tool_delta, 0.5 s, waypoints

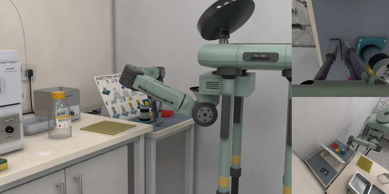R 63 424 1894, 0 100 0, -82 0 58, 18. Base. Camera 477, 0 16 99, 100 0 0

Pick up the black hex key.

R503500540500500492500
